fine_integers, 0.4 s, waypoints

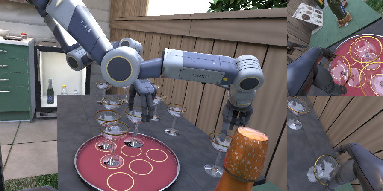R 643 -378 875, 0 1 -100, 81 58 1, 96, tips 15 -12 123, 24 106 124, 6 106 125, -10 40 66, -22 39 60. L 403 -203 877, 0 0 -100, -20 98 0, 83, tips 15 1 124, 24 -98 125, 6 -96 125, -10 -43 55, -22 -42 51. Base. Camera 137 -791 1141, 41 86 -30, 91 -39 13
64307,-37850,87495,-14313,-27962,-102,9600,1543,-1199,12278,2391,10558,12416,616,10614,12541,-982,3987,6558,-2162,3902,5970,40327,-20350,87706,-3159,31235,-56,8308,1504,97,12448,2414,-9785,12520,646,-9635,12541,-1040,-4329,5541,-2228,-4214,5057,0,0,0

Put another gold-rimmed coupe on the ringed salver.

64264,-37845,86920,-14366,-27990,-65,9600,1554,-1298,12305,2414,10612,12426,612,10632,12539,-984,3990,6513,-2144,3902,5973,40052,-20313,87082,-3159,31233,-56,6872,1538,-1351,12548,2371,-8852,12718,635,-8867,12538,-1062,-4356,5533,-2188,-4213,5045,21,3,-2
